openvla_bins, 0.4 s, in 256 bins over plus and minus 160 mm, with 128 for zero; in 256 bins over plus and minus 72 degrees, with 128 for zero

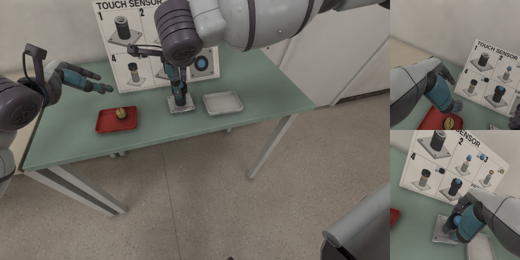R -57 -147 574, -2 60 80, 0 -80 60, 45, tips 19 23 153, 31 87 155, 6 88 155. L -289 -146 514, 53 -6 85, 71 57 -41, 33, tips 21 -21 153, 22 -95 155, 8 -55 92. Base. Camera 444, 0 -61 -79

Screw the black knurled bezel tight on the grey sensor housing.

129 128 129 128 155 163 64 130 127 128 128 128 128 128 128 128 128 128 128 128 128 128 70 128 128 128 128 128 128 128 128 128 128 128 128
